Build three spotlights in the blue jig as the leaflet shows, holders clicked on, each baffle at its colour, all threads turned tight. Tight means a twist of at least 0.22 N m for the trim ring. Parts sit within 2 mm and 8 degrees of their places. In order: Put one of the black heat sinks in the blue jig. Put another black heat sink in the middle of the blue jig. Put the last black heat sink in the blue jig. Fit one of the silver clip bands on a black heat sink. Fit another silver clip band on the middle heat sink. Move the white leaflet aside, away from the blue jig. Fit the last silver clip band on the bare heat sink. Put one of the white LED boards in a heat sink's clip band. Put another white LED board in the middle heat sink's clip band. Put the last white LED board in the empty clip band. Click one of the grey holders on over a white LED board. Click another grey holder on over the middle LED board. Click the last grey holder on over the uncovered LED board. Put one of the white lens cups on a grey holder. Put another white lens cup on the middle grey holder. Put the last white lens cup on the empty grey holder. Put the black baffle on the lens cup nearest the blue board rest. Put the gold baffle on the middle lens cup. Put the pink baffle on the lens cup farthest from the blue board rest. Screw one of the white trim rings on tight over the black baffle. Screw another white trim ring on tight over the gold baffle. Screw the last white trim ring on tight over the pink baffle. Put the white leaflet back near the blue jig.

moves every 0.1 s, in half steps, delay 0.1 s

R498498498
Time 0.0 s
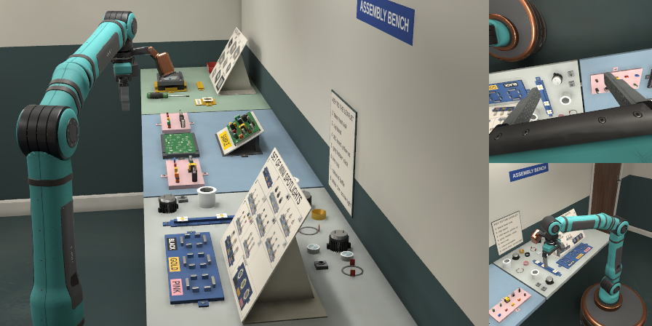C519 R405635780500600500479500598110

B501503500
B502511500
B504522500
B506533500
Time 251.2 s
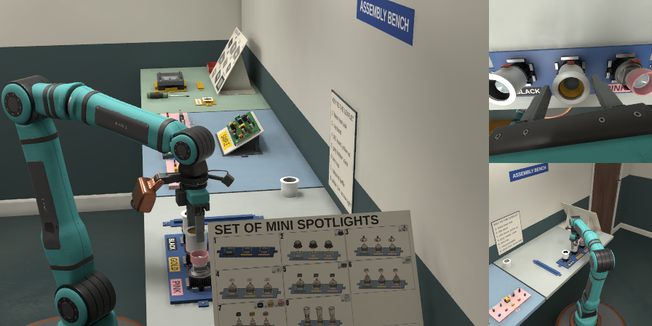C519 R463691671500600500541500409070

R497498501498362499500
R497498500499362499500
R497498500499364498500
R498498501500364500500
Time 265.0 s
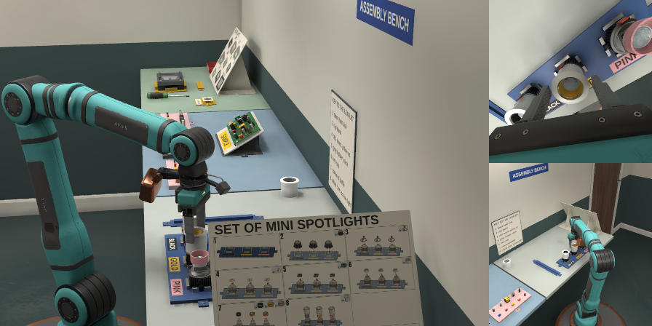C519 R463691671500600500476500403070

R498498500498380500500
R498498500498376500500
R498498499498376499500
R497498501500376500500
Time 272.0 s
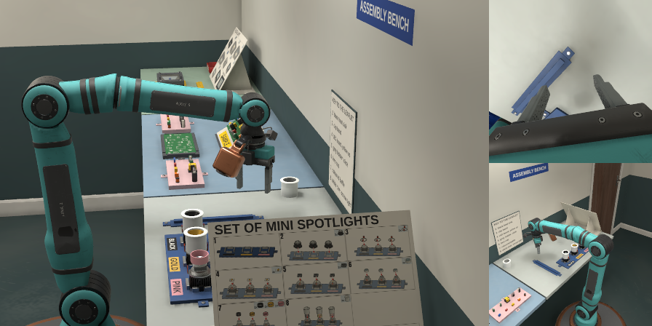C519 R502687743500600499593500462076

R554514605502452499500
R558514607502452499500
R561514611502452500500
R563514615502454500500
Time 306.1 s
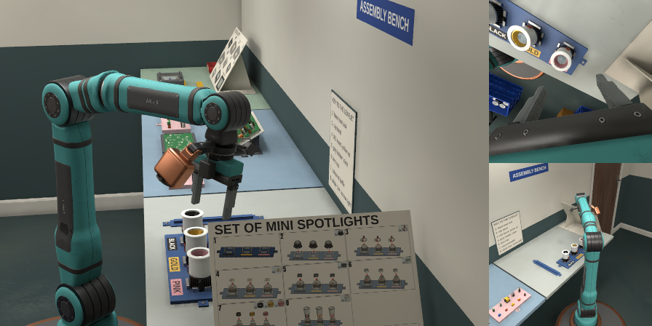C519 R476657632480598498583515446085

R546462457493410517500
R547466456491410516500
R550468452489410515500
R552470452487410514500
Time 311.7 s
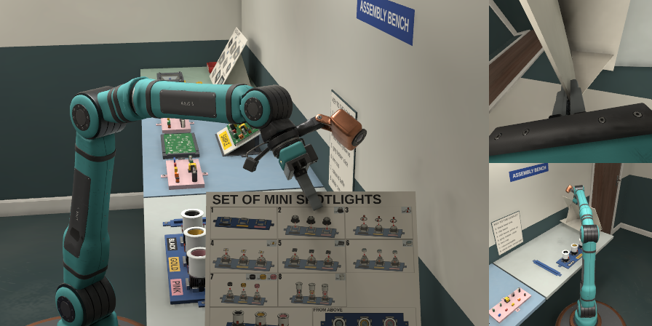C519 R531638591540579453506549587003

R492448509497536499500
R492450512497536497500
R492454515497536499500
R490454519497536499500
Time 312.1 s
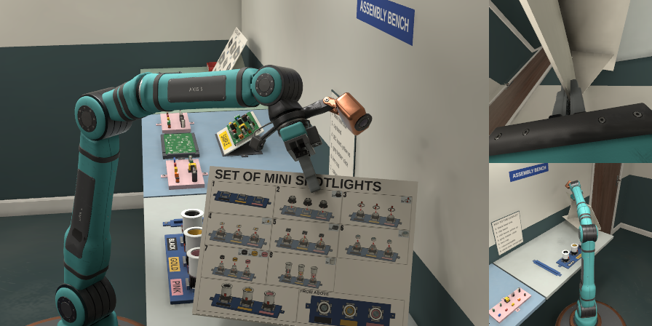C519 R529630592530578446523549584003

R490460522497536499500
R489464527499536498500
R489468531499536498500
R488474535499536499500
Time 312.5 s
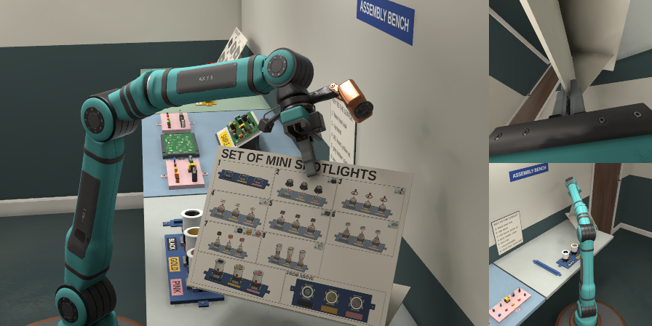C519 R528623596515578440544549575003

R487478538497536500500
R485484540497538500500
R486488543497538500500
R487496542497538500500
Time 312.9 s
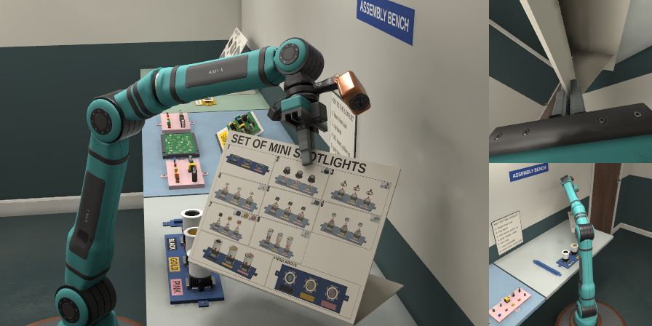C519 R526620602501578438560550563003

R487500544500536500500
R487502545500536500500
R487506547500536500500
R487508549497536501500
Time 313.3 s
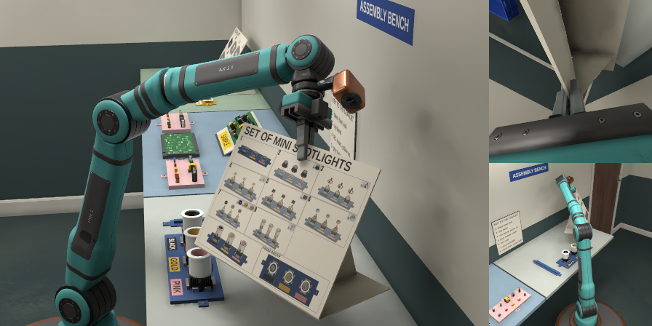C519 R524621609489578439571549550003

R485512550499536502500
R486514552499536502500
R486516554500536502500
R487520557500536500500
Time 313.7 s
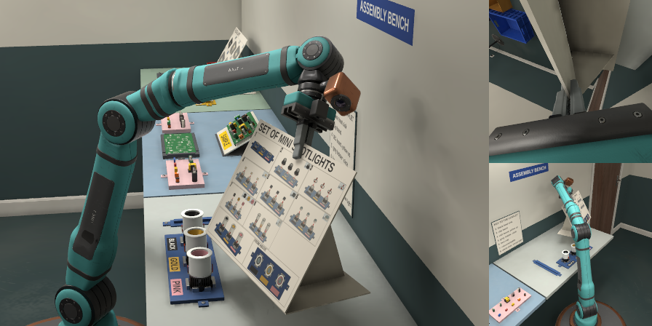C519 R522623618474578443581550530003

R486528565500534500500
R485534573500530502500
R485542584500518502500
R486550593500508502500
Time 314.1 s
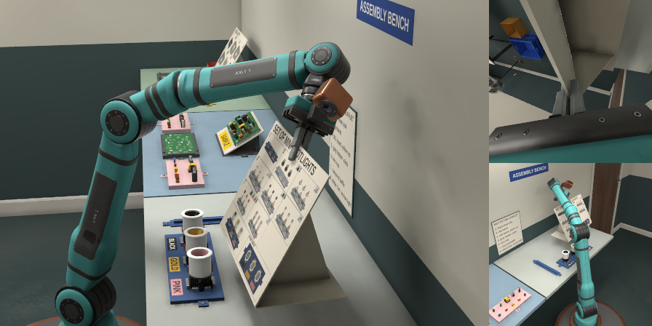C519 R520629629463578450586549513003

R484556596
R485560594
R488568582
R489572567
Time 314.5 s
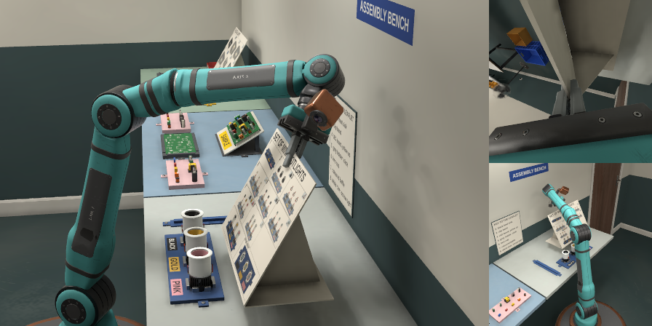C519 R518639645462578450586549512003

R491564545
R494550525
R497528510
R496510504
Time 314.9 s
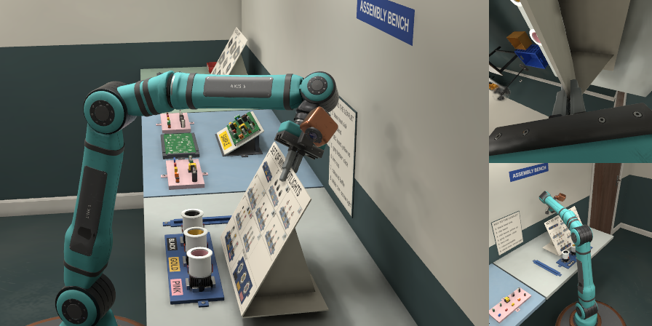C519 R517650652462578450586550512003

hold
R496498502
hold
R498498502500500502500
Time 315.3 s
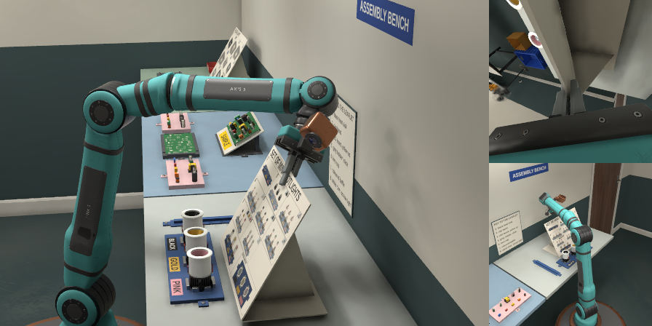C519 R517651652462578450586550512003

hold
hold
hold
R496498502
hold
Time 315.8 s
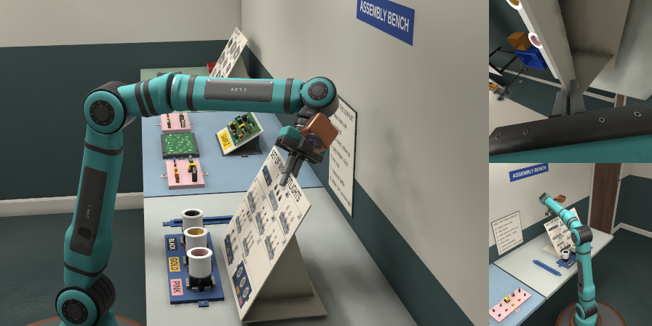C519 R517652652461578451586550512003

hold
R498498502
hold
hold
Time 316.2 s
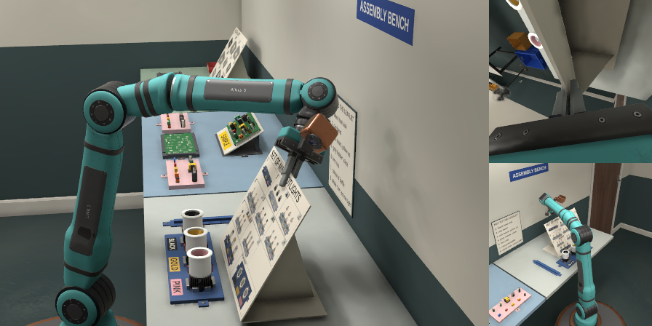C519 R517652652462578451586550512003

hold
hold
R496498500
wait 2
R498498502
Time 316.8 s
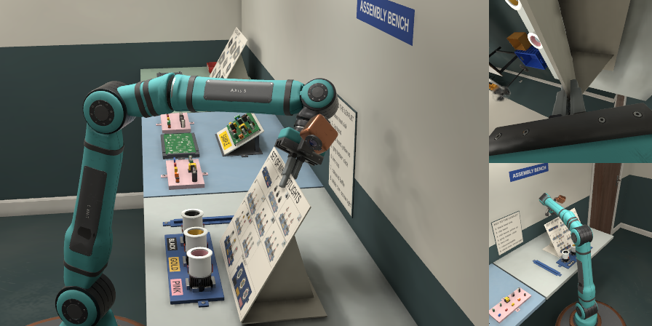C519 R517653652462578451586550512003

hold
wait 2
R496498502
hold
hold
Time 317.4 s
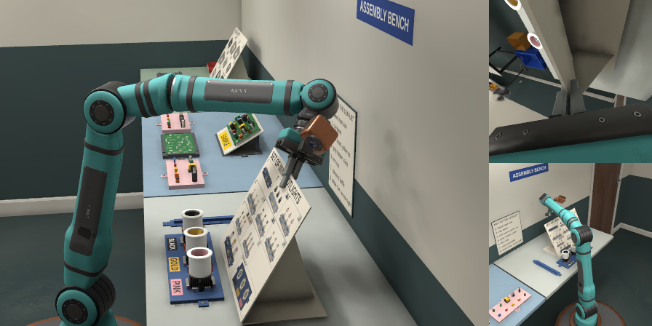C519 R517653652462578451586550512003

hold
R498496502500500500540
R498496502500500500540
R498496502500500500540
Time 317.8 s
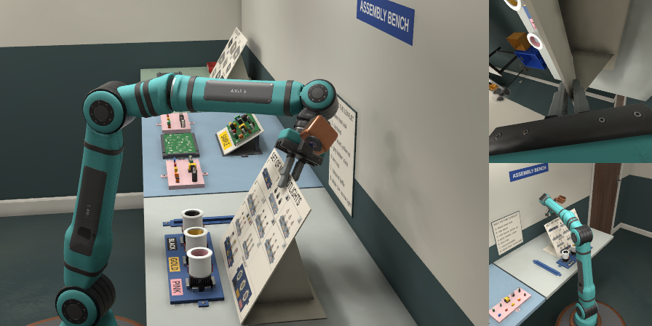C519 R517653652462578451586550512022

R498498500500500500540
R496498500500500500534
hold
hold
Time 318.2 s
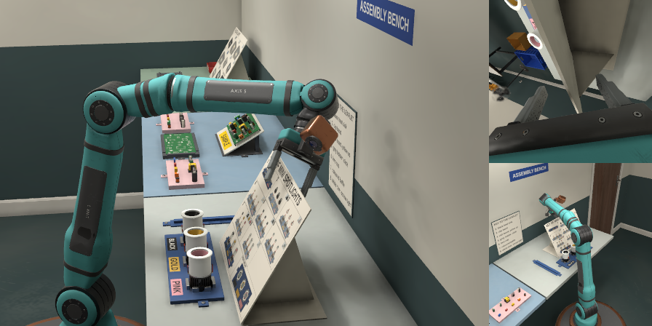C519 R517653652461578451586550512085

hold
R498480502
R498460502
R498428502
R496408504504502496500
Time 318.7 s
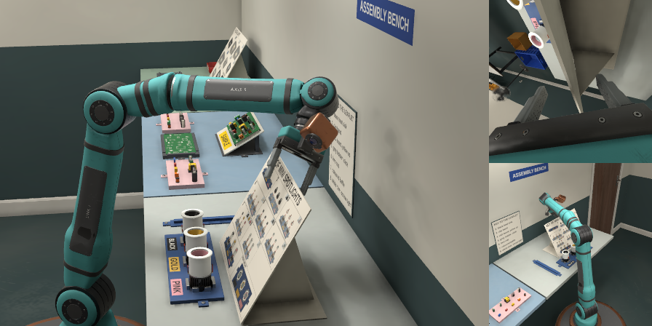C519 R517649652462578451586550512085

R489406511519504484500
R478422520534508471500
R462450532546510459500
R449474541551514453505
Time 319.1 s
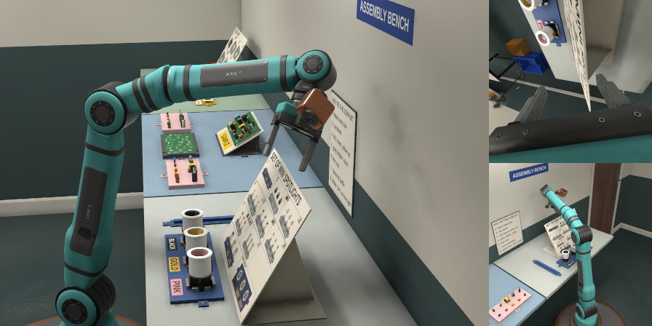C519 R516636654467585459590542514085

R440492548554514452500
R440502548549512455500
R448506541538508466500
R460504531525506479500
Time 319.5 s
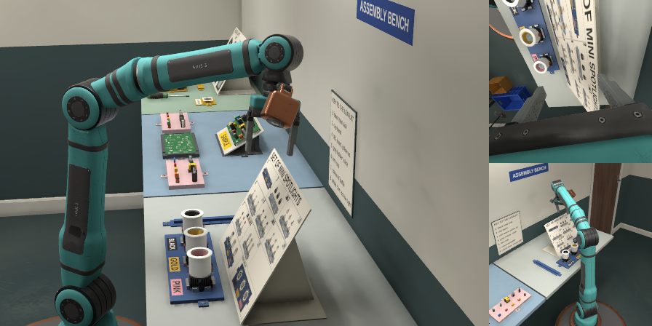C519 R507634661490599489598511515090

R476502517511504489500
R489500509505502495500
hold
hold
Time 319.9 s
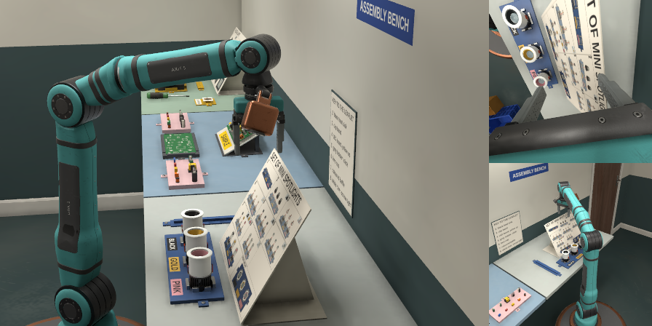C519 R502635664500600500599500513090

hold
hold
hold
hold
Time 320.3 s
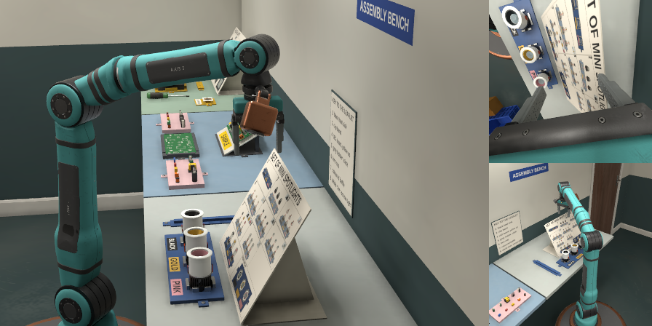C519 R502635665500600500599500513090

hold
hold
hold
hold
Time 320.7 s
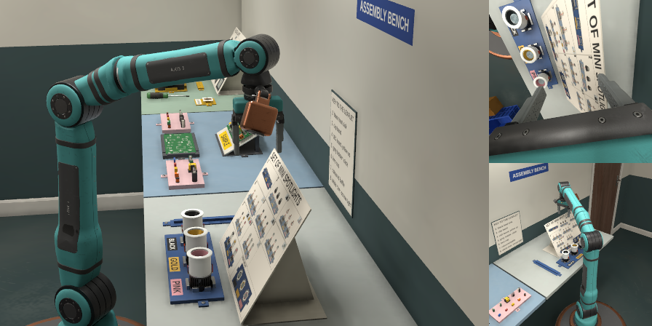C519 R502635665500600500599500513090

done
